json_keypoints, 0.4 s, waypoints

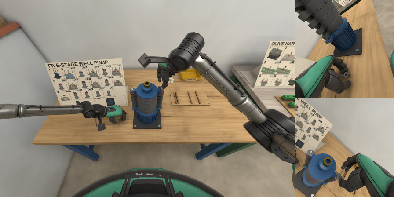R 450 -65 292, 1 -1 -100, 99 14 0, 28, tips 15 27 124, 24 69 125, 6 70 125, -10 40 66, -22 39 59. L 412 171 15, -1 -1 -100, -58 82 0, 27, tips 15 -26 125, 24 -68 126, 6 -67 126, -10 -40 65, -22 -39 59. Base. Head 0 49. Camera 98 0 622, 62 0 -78, 0 -100 0
{"right": {"points": [449.5, -63.8, 411.7, 426.6, -68.0, 291.6, 473.7, -61.2, 291.8], "thumb": [15.2, 26.5, 124.1], "index": [23.7, 68.7, 125.3], "middle": [6.0, 69.6, 125.0], "ring": [-10.3, 40.2, 65.7], "little": [-21.6, 39.2, 59.4]}, "left": {"points": [413.0, 171.6, 134.9, 398.4, 190.2, 14.9, 425.4, 151.7, 14.9], "thumb": [15.0, -25.5, 124.5], "index": [23.9, -67.7, 125.7], "middle": [6.0, -67.4, 125.5], "ring": [-9.8, -40.0, 65.4], "little": [-21.7, -39.1, 59.0]}, "base": [0.0, 0.0, 0.000], "head": [0.001, 0.850]}

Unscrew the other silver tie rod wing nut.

{"right": {"points": [447.8, -61.7, 386.2, 424.6, -65.8, 266.1, 472.4, -58.9, 266.3], "thumb": [15.3, 24.7, 124.0], "index": [23.7, 68.2, 125.1], "middle": [6.0, 69.2, 124.8], "ring": [-10.0, 40.3, 66.6], "little": [-21.3, 39.3, 59.6]}, "left": {"points": [412.8, 171.8, 134.1, 398.7, 189.8, 14.1, 424.8, 152.6, 14.1], "thumb": [14.9, -25.6, 124.9], "index": [23.7, -67.0, 125.7], "middle": [5.9, -67.1, 125.1], "ring": [-9.9, -40.2, 65.2], "little": [-21.4, -39.0, 58.7]}}
